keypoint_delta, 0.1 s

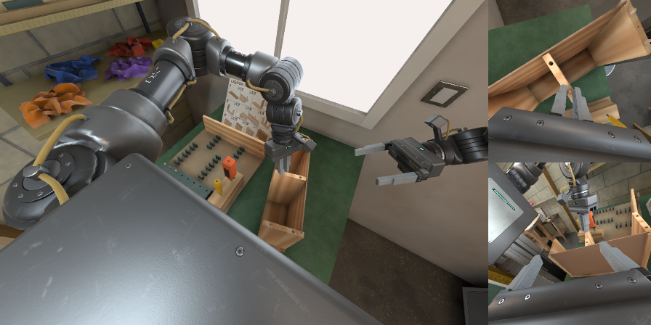R 339 366 244, -94 34 -2, 8 27 96, 110. L 134 473 298, 15 95 -27, -88 0 -47, 13. Base. Head 34 55. Camera 762, 0 82 57, 100 0 0

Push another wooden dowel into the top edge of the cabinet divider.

R500500500 L500493500500500500500500500 B500500500
